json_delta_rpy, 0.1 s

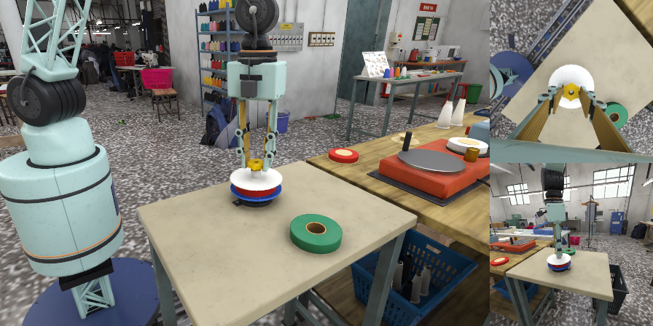R 455 -429 116, 0 0 -100, 57 -82 0, 45. Camera 71 -983 402, 49 77 -40, 85 -53 0

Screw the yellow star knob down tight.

{"arm": {"position": {"x": -0.3, "y": 0.3, "z": 1.0}, "rotation": {"roll": 0.0, "pitch": 0.0, "yaw": -0.1}, "grip": 0.34}}
